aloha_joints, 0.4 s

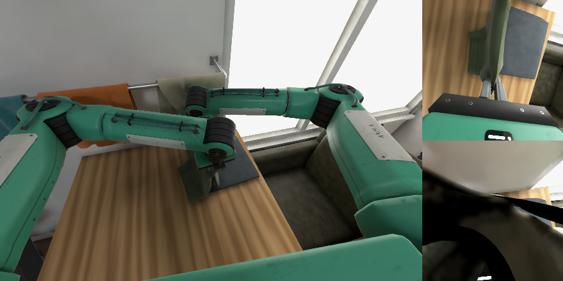R joints 88 23 -93 97 61 -75 69, 666 -19 989, 47 8 -88, 18 -98 0, 11. L joints 89 9 -94 114 72 -93 116, 454 -65 988, 29 3 -96, 17 -99 2, 8. Torso joints 656. Base. Head -9 46. Camera 136 -13 1448, 69 -10 -72, -15 -99 0
[1.557, 0.153, -1.632, 1.995, 1.251, -1.628, 2.017, 0.07, 1.532, 0.395, -1.625, 1.697, 1.058, -1.311, 1.204, 0.10, 0.656, 0.000, 0.000, 0.000, -0.149, 0.799]

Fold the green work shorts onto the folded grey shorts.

[1.560, 0.153, -1.629, 1.997, 1.255, -1.631, 2.018, 0.04, 1.537, 0.396, -1.628, 1.698, 1.060, -1.310, 1.204, 0.05, 0.653, 0.000, 0.000, 0.000, -0.148, 0.799]
